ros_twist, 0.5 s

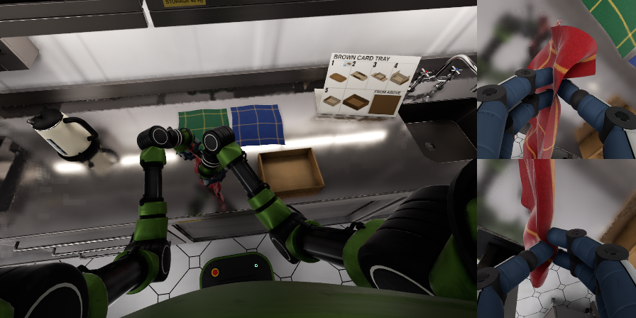R 446 20 163, 10 -14 -98, 57 -80 17, 0, tips 0 -11 143, 12 0 146, -12 1 146. L 571 108 162, 9 -14 -99, 57 -80 17, 0, tips 0 8 146, 12 -9 147, -12 -6 147. Base. Camera 99 -9 928, 48 -7 -88, -15 -99 0

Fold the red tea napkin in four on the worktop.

right_twist: {linear: {x: -0.053, y: 0.051, z: -0.010}, angular: {x: 0.12, y: 0.10, z: 0.07}}
right_gripper: {position: 0.000}
right_thumb: {thumb_x: 0.000, thumb_y: 0.000, thumb_z: 0.000}
right_index: {index_x: 0.000, index_y: 0.000, index_z: 0.000}
right_middle: {middle_x: 0.000, middle_y: 0.000, middle_z: 0.000}
left_twist: {linear: {x: -0.059, y: 0.061, z: -0.010}, angular: {x: 0.12, y: 0.09, z: 0.07}}
left_gripper: {position: 0.000}
left_thumb: {thumb_x: 0.000, thumb_y: 0.000, thumb_z: 0.000}
left_index: {index_x: 0.000, index_y: 0.000, index_z: 0.000}
left_middle: {middle_x: 0.000, middle_y: 0.000, middle_z: 0.000}
cmd_vel: {linear: {x: 0.000, y: 0.000}, angular: {z: 0.000}}
